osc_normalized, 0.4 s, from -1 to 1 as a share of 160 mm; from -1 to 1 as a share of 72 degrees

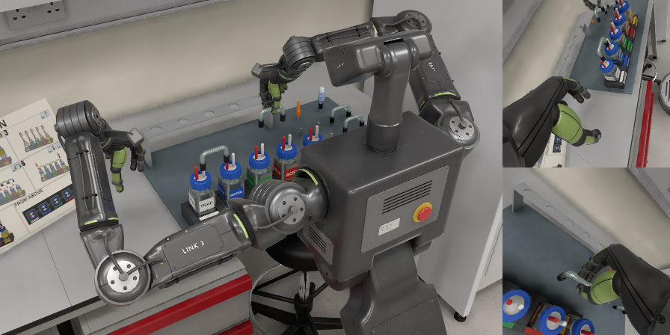R 471 -17 238, 0 0 -100, 100 -2 0, 7, tips 15 33 124, 23 56 125, 6 55 125, -10 42 56, -22 42 51. L 319 428 283, -1 1 -100, -68 73 1, 60, tips 15 -9 124, 24 -85 125, 6 -85 126, -10 -40 66, -22 -40 59. Base. Camera -669 663 1038, 70 -38 -60, -49 -87 -2

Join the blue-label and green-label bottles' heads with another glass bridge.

[-0.348, 0.566, 0.058, -0.003, -0.008, -0.008, 1.00, 0.000, 0.000, 0.000, 0.000, 0.000, 0.000, 0.000, 0.000, 0.000, 0.000, 0.000, 0.000, 0.000, 0.000, 0.000, 0.000, 0.000, 0.000, 0.000, 0.000, 0.000, -0.26, 0.000, 0.000, 0.000, 0.000, 0.000, 0.000, 0.000, 0.000, 0.000, 0.000, 0.000, 0.000, 0.000, 0.000, 0.000, 0.000, 0.000, 0.000]
